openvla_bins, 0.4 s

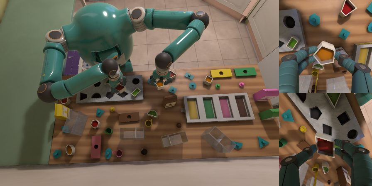R -114 -32 896, 6 35 93, 50 -82 28, 36, tips 0 -27 145, 12 26 147, -12 26 147. L 119 -57 892, 7 35 93, 99 7 -9, 38, tips 0 27 145, 12 -26 146, -12 -28 147. Base. Camera 1841, -6 -35 -93

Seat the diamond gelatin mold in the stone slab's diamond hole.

128 132 148 128 129 131 43 128 128 128 128 128 128 128 128 128 128 128 128 128 128 128 46 128 128 128 128 128 128 128 128 128 128 128 128
